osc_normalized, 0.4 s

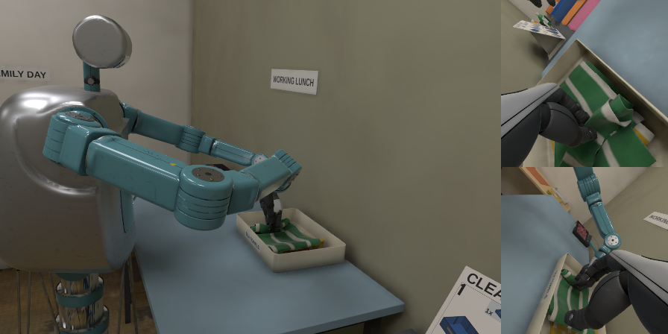R 511 -71 172, 13 25 -96, 3 97 25, 55, tips 15 12 124, 21 82 125, 4 82 125. L 584 119 34, 6 12 -99, -23 97 10, 0, tips 15 -36 125, 20 -53 126, 8 -51 127. Base. Camera 223 -1057 551, 22 94 -24, 97 -22 5

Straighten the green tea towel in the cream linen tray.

[0.000, 0.000, 0.000, 0.000, 0.000, 0.000, -0.15, 0.000, 0.000, 0.000, 0.000, 0.000, 0.000, 0.000, 0.000, 0.000, 0.002, 0.003, -0.010, -0.144, -0.011, 0.002, 1.00, 0.000, 0.000, 0.000, 0.000, 0.000, 0.000, 0.000, 0.000, 0.000, 0.000, 0.000, 0.000]
